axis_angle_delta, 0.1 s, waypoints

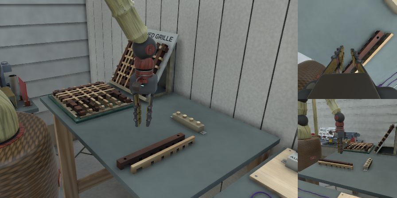R 513 107 944, 0 1 -100, 86 -51 0, 24. Base. Camera 277 -703 1386, 28 88 -39, 96 -29 2

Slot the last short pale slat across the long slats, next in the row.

position: 3.0 -9.4 -0.8; rotation: -0.02 0.00 -1.00 29.7
base: 0.0 0.1 0.0
